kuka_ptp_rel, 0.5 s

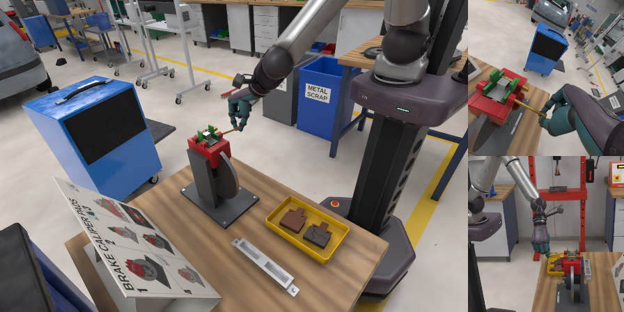R joints -4 34 -23 107 -46 27 116, 525 -212 1038, 19 1 -98, 7 -100 0, 0, tips 15 36 124, 16 58 125, 6 44 71, -10 40 63, -21 39 56. Torso joints 792. Base. Camera 905 360 1450, -42 -68 -61, -81 58 -10

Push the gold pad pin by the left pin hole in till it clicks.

PTP_REL {A1 3.47, A2 0.63, A3 5.47, A4 -6.44, A5 5.77, A6 12.48, A7 -11.11}
SET_middle({middle_x 0.1, middle_y 0.1, middle_z -3.9})
SET_ring({ring_x 0.1, ring_y 0.0, ring_z -4.6})
SET_little({little_x -0.5, little_y 0.6, little_z -3.1})
